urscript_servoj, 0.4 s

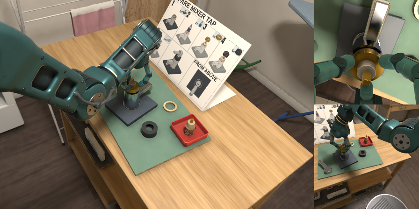R joints -7 27 73 35 -81 118, 547 121 135, -1 -1 -100, -35 -93 1, 38, tips 0 -27 153, 24 14 153, -24 14 153. Torso joints 830. Base. Camera 24 -325 778, 57 36 -73, 62 -78 9
servoj([-0.1251, 0.4643, 1.2809, 0.6082, -1.4129, 2.0654])
rq_move(189)
set_thumb([0.000, -0.027, 0.153])
set_index([0.024, 0.014, 0.153])
set_middle([-0.024, 0.014, 0.153])
set_torso([0.830])
set_base([0.000, 0.000, 0.0000])

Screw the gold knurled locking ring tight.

servoj([-0.2021, 0.3587, 1.4537, 0.2460, -1.1560, 2.7653])
rq_move(191)
set_index([0.024, 0.014, 0.154])
set_middle([-0.022, 0.013, 0.153])
